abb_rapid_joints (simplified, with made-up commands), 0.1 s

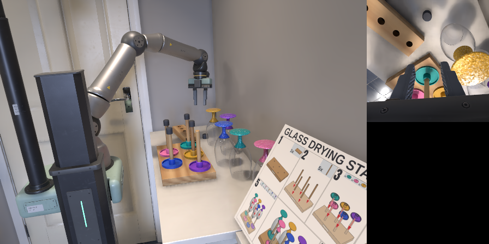R joints 51 39 -12 71 3 79 -30, 335 -504 202, -14 9 -99, -52 -85 -1, 37. Torso joints 481. Base. Camera -923 -211 489, 95 -15 -28, -18 -98 -8
MoveAbsJ [51.1,38.6,-12.0,71.3,3.1,79.2,-30.3], v10, fine, tool0;
g_MoveTo 36.9;
Set_torso [481.2];
Set_base [0.0,0.0,0.0];

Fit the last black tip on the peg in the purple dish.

MoveAbsJ [50.6,46.1,-11.7,64.8,3.3,79.6,-28.7], v300, fine, tool0;
